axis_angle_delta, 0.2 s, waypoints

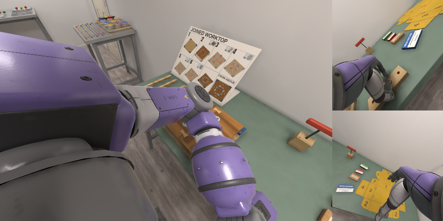R 277 -417 401, 0 0 -100, 99 -17 0, 96, tips 15 -12 123, 21 106 124, 4 106 125, -13 107 122. L 320 -66 18, 10 6 -99, -96 27 -8, 12, tips 17 -28 107, 17 -66 108, 6 -44 74, -10 -40 66. Base. Head 53 49. Camera 115 62 505, 39 52 -76, 80 -60 0

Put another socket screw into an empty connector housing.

right position: 0.0 0.0 0.0; thumb: 0.0 0.0 0.0; index: 0.0 0.0 0.0; middle: 0.0 0.0 0.0; ring: 0.0 0.0 0.0
left position: 0.0 0.0 -0.6; rotation: -0.85 -0.05 -0.52 0.1; gripper: 1.2; thumb: 0.0 0.0 0.0; index: 0.0 0.0 0.0; middle: 0.0 0.0 0.0; ring: 0.0 0.0 0.0
base: 0.0 0.0 0.0
head: -0.1 0.0
